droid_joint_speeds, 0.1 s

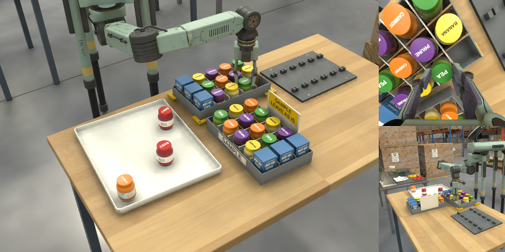R joints -15 105 -88 95 -75 91 -57, 456 475 84, 0 0 -100, 22 98 0, 47. Torso joints 604. Base. Camera 1828 131 1009, -77 7 -63, 13 99 -4

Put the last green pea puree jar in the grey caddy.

[0.00, 0.00, 0.00, 0.00, 0.00, 0.00, 0.00, 0.50, 0.000, 0.000, 0.000, 0.00]
